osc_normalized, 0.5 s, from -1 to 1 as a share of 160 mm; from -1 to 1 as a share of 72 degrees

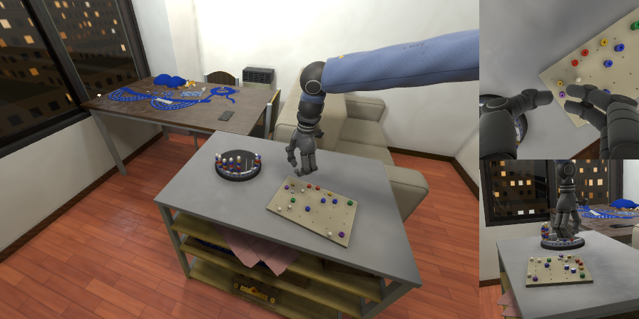R 769 -167 103, 1 0 -100, -90 -43 -1, 18, tips 0 -21 159, 15 20 160, -15 19 160. Base. Camera 143 3 624, 78 8 -62, 9 -100 0

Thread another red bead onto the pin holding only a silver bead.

[-0.118, -0.484, -0.295, -0.004, 0.000, -0.124, 0.76, 0.000, 0.000, 0.000, 0.000, 0.000, 0.000, 0.000, 0.000, 0.000, 0.000, 0.001, 0.001]
